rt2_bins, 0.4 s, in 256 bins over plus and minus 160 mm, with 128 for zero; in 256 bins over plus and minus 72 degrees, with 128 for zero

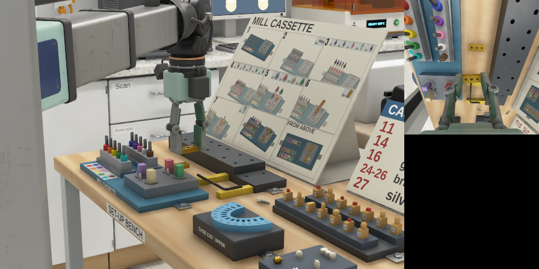R 500 -592 64, 0 0 -100, 7 -100 0, 38. Camera -529 -24 390, 84 -49 -25, -50 -86 -1

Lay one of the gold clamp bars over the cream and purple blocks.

0 100 185 138 128 128 123 175
